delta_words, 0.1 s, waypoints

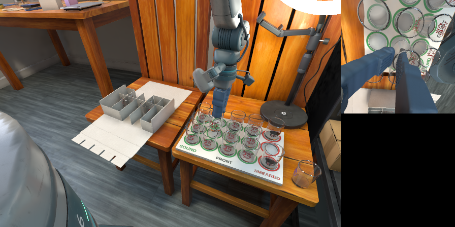R 135 388 477, -6 99 -9, -55 -10 -83, 9. Base. Camera 901, -4 62 78, 100 7 0

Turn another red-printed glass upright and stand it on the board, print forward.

R right 1 down 15 away 1 close 2 B500500500
